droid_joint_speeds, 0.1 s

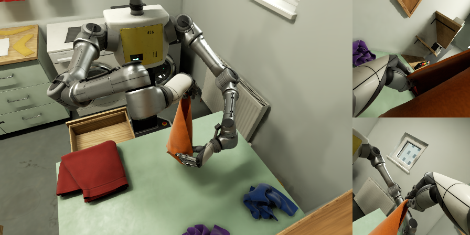R joints 80 38 -38 77 140 -79 -53, 614 23 1293, -24 52 -82, -35 74 58, 0, tips 17 41 135, 25 53 136, 9 57 136, -11 51 131. L joints 55 33 -47 68 134 -51 3, 685 -18 1012, -54 -80 -24, -83 56 0, 0, tips 19 -50 133, 27 -59 137, 5 -41 130, -11 -51 132. Torso joints 786. Base. Camera 1065 -230 1748, -59 29 -75, 39 92 5

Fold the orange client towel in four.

[-0.09, 0.18, -0.03, 0.32, -0.09, 0.36, 0.20, 1.00, 0.000, 0.000, 0.000, 0.000, 0.000, 0.000, 0.000, 0.000, 0.000, 0.000, 0.000, 0.000, 0.01, 0.10, 0.02, 0.03, -0.03, -0.07, 0.01, 1.00, 0.000, 0.000, 0.000, 0.000, 0.000, 0.000, 0.000, 0.000, 0.000, 0.000, 0.000, 0.000, 0.000, 0.000, 0.000, 0.00]
